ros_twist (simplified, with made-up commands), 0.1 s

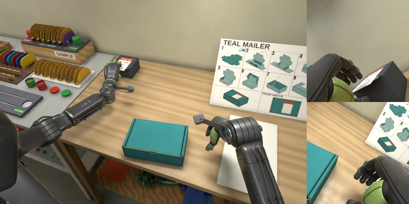R 528 -117 972, -13 23 -96, 93 36 -3, 42, tips 15 18 124, 21 75 125, 4 75 125, -12 76 121, -27 78 109. L 707 481 923, 67 47 -58, -47 -33 -82, 36, tips 15 -20 125, 21 -71 125, 4 -71 125, -12 -72 122, -28 -71 109. Base. Camera 97 -259 1580, 55 47 -69, 60 -80 -7

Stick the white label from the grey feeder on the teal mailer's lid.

right_twist: {linear: {x: 0.000, y: 0.000, z: 0.000}, angular: {x: 0.00, y: 0.00, z: 0.00}}
right_gripper: {position: 0.042}
right_thumb: {thumb_x: 0.000, thumb_y: 0.000, thumb_z: 0.000}
right_index: {index_x: 0.000, index_y: 0.000, index_z: 0.000}
right_middle: {middle_x: 0.000, middle_y: 0.000, middle_z: 0.000}
right_ring: {ring_x: 0.000, ring_y: 0.000, ring_z: 0.000}
right_little: {little_x: 0.000, little_y: 0.000, little_z: 0.000}
left_twist: {linear: {x: 0.043, y: 0.031, z: -0.008}, angular: {x: 0.00, y: 0.00, z: 0.00}}
left_gripper: {position: 0.027}
left_thumb: {thumb_x: 0.000, thumb_y: -0.013, thumb_z: 0.000}
left_index: {index_x: 0.000, index_y: 0.016, index_z: 0.000}
left_middle: {middle_x: 0.000, middle_y: 0.016, middle_z: 0.000}
left_ring: {ring_x: 0.000, ring_y: 0.016, ring_z: 0.000}
left_little: {little_x: 0.000, little_y: 0.015, little_z: 0.000}
cmd_vel: {linear: {x: 0.000, y: 0.000}, angular: {z: 0.00}}
